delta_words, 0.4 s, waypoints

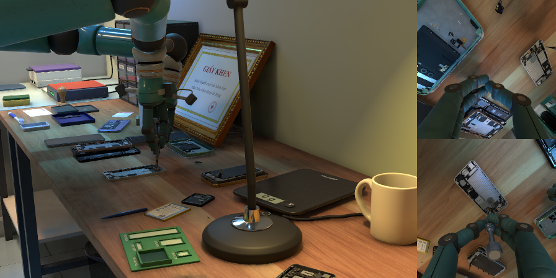R -127 317 1229, 1 100 1, 22 -1 97, 4, tips 0 -10 145, 12 10 146, -12 13 146. L -137 353 1381, -20 95 -23, -34 -29 -90, 0, tips 0 6 145, 12 -4 146, -12 -3 146. Base. Camera 391, -1 25 97, 100 2 0

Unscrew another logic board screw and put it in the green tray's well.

R away 2 cw 39 close 4t500517492i500492498m500481491 Lt500498499i500502499m500502500 B500500500
